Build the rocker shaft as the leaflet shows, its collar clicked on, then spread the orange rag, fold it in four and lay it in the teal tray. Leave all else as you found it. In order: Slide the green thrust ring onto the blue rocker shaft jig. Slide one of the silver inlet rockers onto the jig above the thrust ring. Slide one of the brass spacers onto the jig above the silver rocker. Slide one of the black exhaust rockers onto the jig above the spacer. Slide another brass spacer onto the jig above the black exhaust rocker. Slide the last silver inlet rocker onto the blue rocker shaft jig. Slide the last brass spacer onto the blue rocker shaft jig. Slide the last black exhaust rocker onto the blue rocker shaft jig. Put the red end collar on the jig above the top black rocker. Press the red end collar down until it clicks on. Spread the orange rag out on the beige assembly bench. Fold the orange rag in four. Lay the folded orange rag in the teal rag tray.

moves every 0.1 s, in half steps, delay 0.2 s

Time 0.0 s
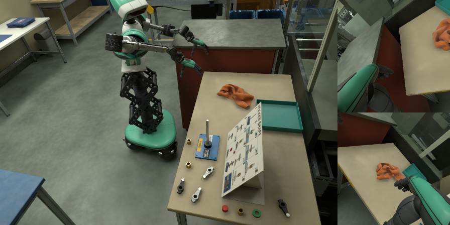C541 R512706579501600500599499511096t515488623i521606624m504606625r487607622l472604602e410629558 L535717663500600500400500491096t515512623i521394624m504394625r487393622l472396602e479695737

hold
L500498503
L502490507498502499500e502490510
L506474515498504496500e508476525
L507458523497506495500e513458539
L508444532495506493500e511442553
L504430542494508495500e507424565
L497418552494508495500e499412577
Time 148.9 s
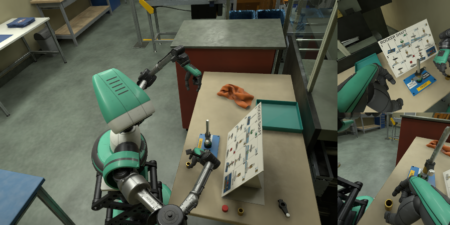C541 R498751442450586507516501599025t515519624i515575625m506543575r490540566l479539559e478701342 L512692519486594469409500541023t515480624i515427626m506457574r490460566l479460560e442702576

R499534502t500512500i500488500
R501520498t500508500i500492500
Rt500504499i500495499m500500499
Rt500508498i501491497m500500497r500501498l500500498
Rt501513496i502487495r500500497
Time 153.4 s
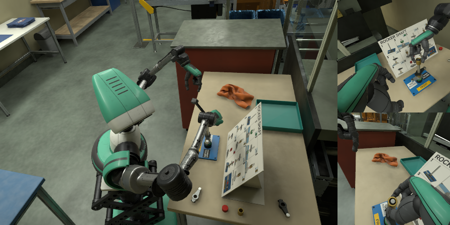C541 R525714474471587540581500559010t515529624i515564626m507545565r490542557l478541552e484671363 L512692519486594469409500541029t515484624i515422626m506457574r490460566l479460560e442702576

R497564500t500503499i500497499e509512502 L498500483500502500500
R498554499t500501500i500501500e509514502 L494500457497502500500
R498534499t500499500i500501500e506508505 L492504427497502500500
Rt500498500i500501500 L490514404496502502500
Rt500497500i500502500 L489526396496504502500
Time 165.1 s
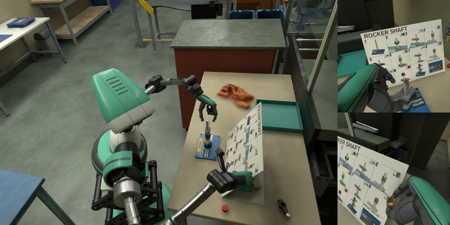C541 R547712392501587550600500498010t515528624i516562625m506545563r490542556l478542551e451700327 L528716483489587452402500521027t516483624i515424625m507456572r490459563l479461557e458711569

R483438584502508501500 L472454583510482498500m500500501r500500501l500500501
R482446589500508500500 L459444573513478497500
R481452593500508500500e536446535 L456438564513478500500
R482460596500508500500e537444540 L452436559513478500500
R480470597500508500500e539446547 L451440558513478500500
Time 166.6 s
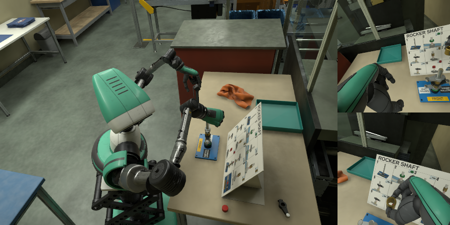C541 R534698463512587548597500476010t515528624i516562625m506545563r490542556l478542551e479664363 L512692519504594466400500490027t516483624i515424625m507456574r490460566l479461560e437701578

hold
hold
R486500514t502519494i502483494r500501499
R473502530t502518495i502485495
R464504538t502517495
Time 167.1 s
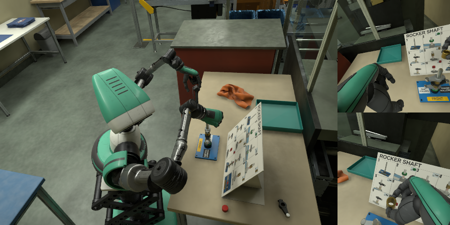C541 R534700465512586549597500475010t515528624i516562625m506545563r490542556l478542551e481664365 L512692519504594466400500490027t516483624i515424625m507456574r490460566l479461560e437701578

R465510536t502516495i502486495
R476518527
R485524516t501515496i502486496
R493524505e501498508
R497522500
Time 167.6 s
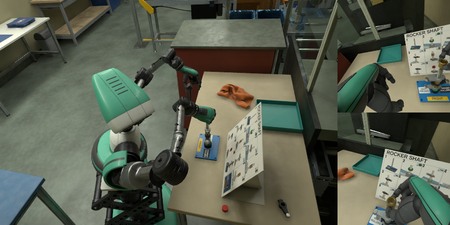C541 R526704473512587549597500475010t516529624i515563625m506545563r490543556l478542551e482662371 L512692519504594466400500490027t516483624i515424625m507456574r490460566l479461560e437701578

R500520500
R500524500
R500538500
R498550499t501510497i502489496
R500550500t500504499i500496499
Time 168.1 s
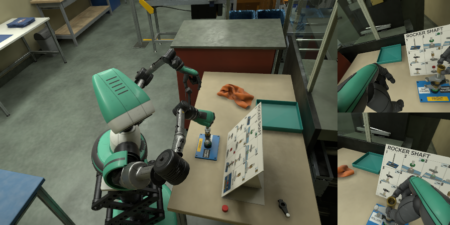C541 R526710474512586549597500475010t516529624i515563626m506545563r490543556l478542551e483663372 L512692519504594466400500490027t516483624i515424625m507456574r490460566l479461560e437701578

R500538500t500499500i500501500e506506505
R500520500t500499500i500501500
Rt500499500i500502500
Rt501498500i500502500
R498496496t500495500i500507500m500500502r500499501l500499501
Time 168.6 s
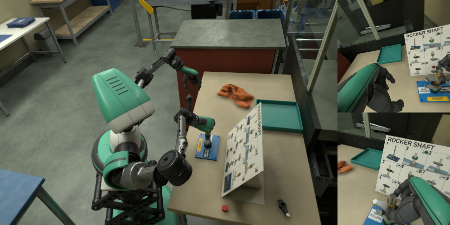C541 R526720474512586549597501475013t516527624i515565626m506545563r490543556l478542551e485665373 L512692519504594466400500490027t516483624i515424625m507456574r490460566l479461560e437701578

R497474485t500493500i500508500m500500504r500499502
R491448470t499495500m500500506r500498506l501498505
R484436443m500500506r500499504l501499504
R477438420m500500505e451502421
R469450405500496500500t500496500i500504499m500499505r500500502l500500502e441514408
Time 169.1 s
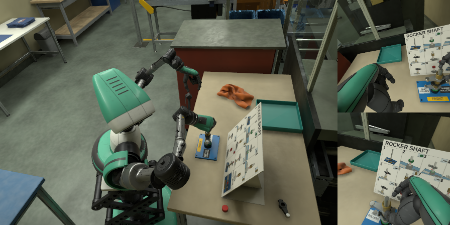C541 R524713470512586549597500475024t515520624i515573626m506545568r490541560l478540554e483665369 L513692519504594466400500490027t516483624i515424625m507456574r490460566l479461560e437701578

R464458401499494502500t500496500
R467466398499494502500i500503500r500500502l500500502e443556405
R475472395499494502500r500500502l500500502e445574412
R490476392499492502500r500500502e441578421
R503478389499492502500r500500502e438574434
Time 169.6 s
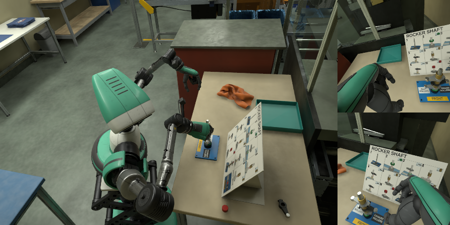C541 R517701444511586549598500478029t515516624i515578625m506544574r490541563l478540557e469671346 L512692519504594466400500490027t516483624i515424625m507456574r490460566l479461560e437701578

R513484389499492502500l501500501e438568447
R524488391500492500500
R536494395500492500500
R545502397497494500500
R555508403497494500500
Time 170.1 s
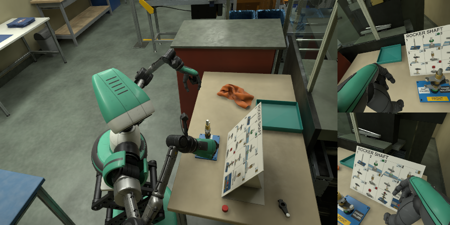C541 R520696413507586550599500486030t515516624i515578626m506544574r490541565l479539559e450694328 L512692519504594466400501490027t516483624i515424625m507456574r490460566l479461560e437701578

R563514410500494500500
R571522416500494500500
R574530421498494499500
R578536429498494499500
R583542436498494499500
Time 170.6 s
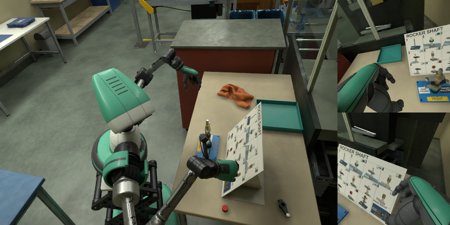C541 R535700391504586550600501492030t515516624i515578626m506544574r490541566l479539559e447699326 L512692519504594466400501490027t516483624i515424625m507456574r490460566l479461560e437701578

R584548444498494499500
R586552451498494499500e539486516
R587558460501494498500e543482520
R586564470501494498500
R583572480498494499500
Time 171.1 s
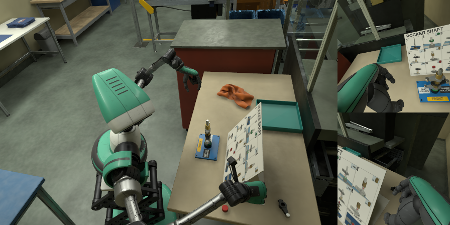C541 R557712375500587550600501498030t515516624i515578626m506544574r490541566l479539559e454698328 L512692519504594466400501490027t516483624i515424625m507456574r490460566l479461560e437701578

R581576489498494499500
R581578496500496497500
R577580503500496497500
R572584512498494499500
R567586519498494499500
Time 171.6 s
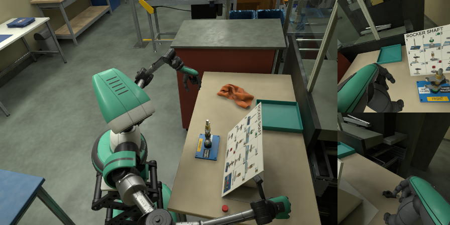C541 R579732371497586550600500504030t515516624i515578626m506544574r490541566l479539559e470696336 L512692519504594467400501490027t516483624i515424625m507456574r490460566l479461560e437701578

R556574520500496497500
R541556516501496498500
R522528510
R508510506
hold
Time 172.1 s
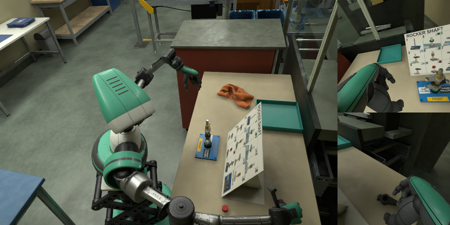C541 R593750374495586550600500509030t515516624i515578626m506544574r490541566l479539559e487705351 L513692519504594467400500490027t516483624i515424625m507456574r490460566l479461560e437701578

hold
R510504516e509494515
R519512531498502499500
R521524535
R514536524t500503500i500497500
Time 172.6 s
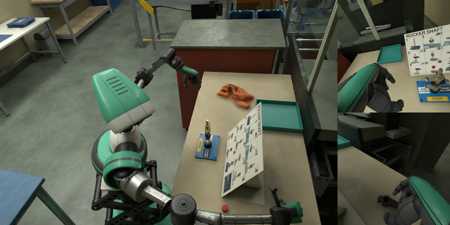C541 R595751376495587550600500509030t515516624i515578626m506544574r490541566l479539559e489705353 L512692518504594466400501490027t516483624i515424625m507456574r490460566l479461560e437701578

R508538512t500508500i500491500
R503530503t500512500i500488500
R500518500t500511500i500487500
Rt500509500i500494500
Rt500504499i501493498m500500499
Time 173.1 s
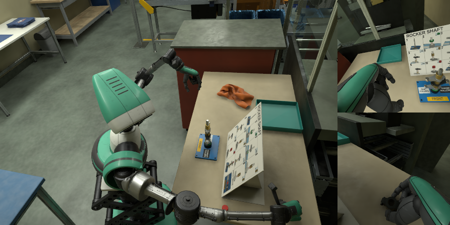C541 R598760381496587550600500508016t515525624i515568626m506544574r490541566l479539559e492709358 L513692519504594466400500490027t516483624i515424625m507456574r490460566l479461560e437701578

Rt501512496i503485495m500500497r500500497l500500498
Rt501518494i503479493
Ri502481493m500500497r500500497l501500497
Rt502521494i503480493m500500497r500500497
Rm500500497l501501498
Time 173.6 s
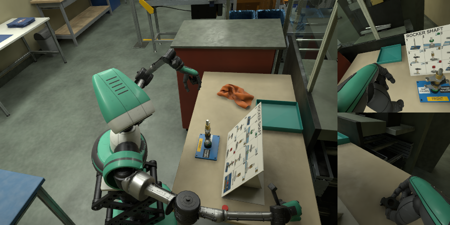C541 R598760381496587550600500508014t515526624i515566625m506544571r490541563l479540557e492709359 L512692519504594466400500490027t516483624i515424625m507456574r490460566l479461560e437701578

Rm500500497r500500497l500500498
R500496500
R499474502t501520494m500500497r500501497l500500498
R499448502
R496418505500502500500m500500497r500501498l500501498
R493400505500506500500
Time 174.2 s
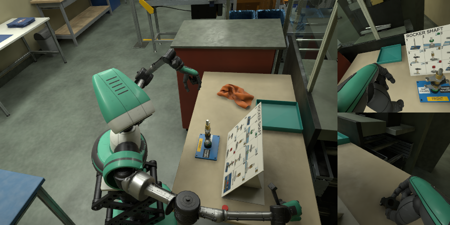C541 R598758381496587549600500508014t515526624i516566625m507544567r490541559l479540554e492709358 L513692519504594466400500490027t516483624i515424625m507456574r490460566l479461560e437701578

R492392507500506500500e486444486
R492392509500506500500t503520494m500501499r499501499l500501499e488444493
R489392517500506500500e487444494
R482396522500506500500
R479394526500504500500
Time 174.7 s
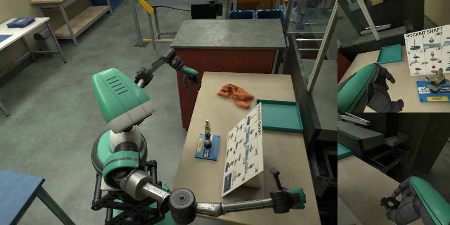C541 R596734382498587550600500504014t514526624i516566625m507544563r490542557l478541552e489696354 L512692519504594466400500490027t516483624i515424625m507456574r490460566l479461560e437701578

R477396528500506500500
R475400534500506500500
R470404540500506500500
R465408546500504500500e482454503
R458412551500504500500e479452504
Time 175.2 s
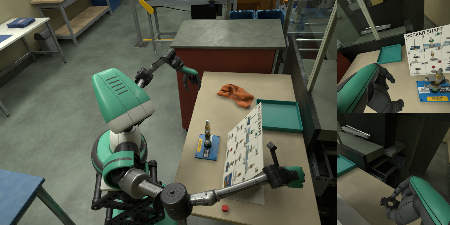C541 R591707389501587549600499498015t515526624i516566625m507545563r490542556l478542551e484684353 L512692519504594466400500490027t516483624i515424625m507456574r490460566l479461560e437701578

R456418557500506500500e478454505
R454424560502506501500
R450430565500506500500
R446436570500506500500
R442446574500506500500
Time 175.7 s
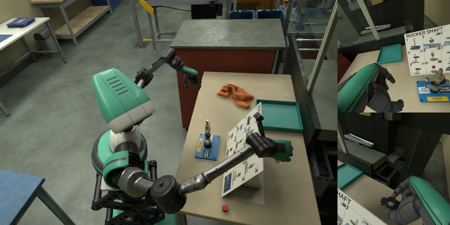C541 R581685403504587550600499493015t515526624i516566625m507545563r490542556l478542551e479673354 L512692519504594466400500490027t516483624i515424625m507456574r490460566l479461560e437701578

R440456580e480464512
R438468583499504502500e484470513
R436474582499506502500e493480512
R435486584502506501500e498488512
R436494585502506501500t504521494r500501499e500488513
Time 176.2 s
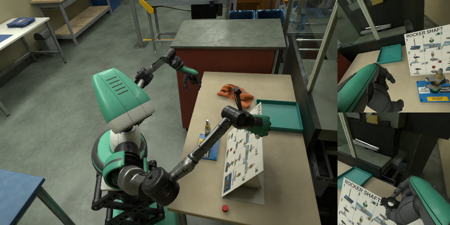C541 R565672423507587549599499488015t515526624i516566625m507545563r490542556l478542551e474664356 L512692519504594466400500490027t516483624i515424625m507456574r490460566l479461560e437701578

R436508585500506500500e507494516
R438518583500506500500e509494518
R439534579500506500500
R441542576500504500500
R447558568500504500500
